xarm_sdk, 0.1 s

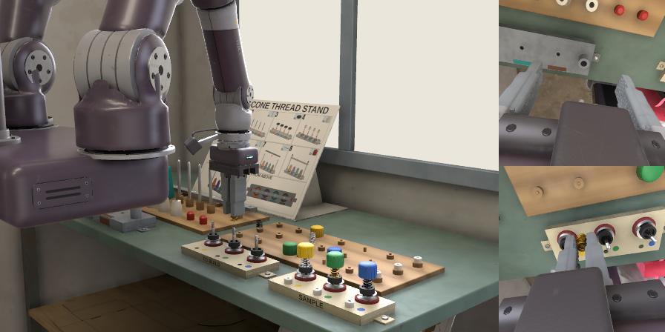R 401 8 91, 0 1 -100, 0 -100 -1, 13. L 395 311 190, 0 0 -100, 0 -100 0, 94. Base. Camera -360 -944 385, 63 75 -17, 76 -65 -1
right.set_servo_cartesian([401.2, 7.6, 90.9, -179.5, 0.0, 0.1])
right.set_gripper_position(120)
left.set_servo_cartesian([395.3, 310.9, 189.8, 179.9, 0.2, 0.0])
left.set_gripper_position(850)
base.move(0.0, 0.0, 0.0)

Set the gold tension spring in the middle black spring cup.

right.set_servo_cartesian([378.2, -21.4, 97.8, -179.8, 0.3, 0.1])
right.set_gripper_position(77)
left.set_servo_cartesian([395.6, 311.0, 189.8, 180.0, 0.2, 0.0])
base.move(0.1, 0.0, 0.0)
